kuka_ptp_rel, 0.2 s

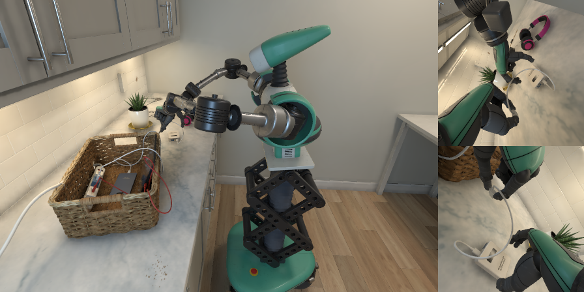R joints 116 53 -113 115 60 -61 52, 533 -167 983, 8 -19 -98, 96 29 2, 75, tips 15 2 124, 23 92 125, 6 92 125, -10 40 66, -21 39 59. L joints 116 34 -108 103 82 -32 -4, 552 -25 1033, 44 -1 -90, -25 96 -13, 3, tips 15 -34 125, 16 -58 126, 7 -45 63, -10 -42 56, -22 -42 51. Torso joints 257. Base. Camera 236 1007 1494, 4 -88 -47, -100 -5 1

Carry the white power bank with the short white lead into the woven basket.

R: PTP_REL {A1 -0.99, A2 -1.27, A3 -2.30, A4 -0.16, A5 -3.12, A6 1.43, A7 3.47}
R: GRIP(74.8)
L: PTP_REL {A1 0.47, A2 0.13, A3 0.21, A4 0.33, A5 0.10, A6 -0.34, A7 0.16}
L: GRIP(0.0)
SET_torso({t1 -2.5})
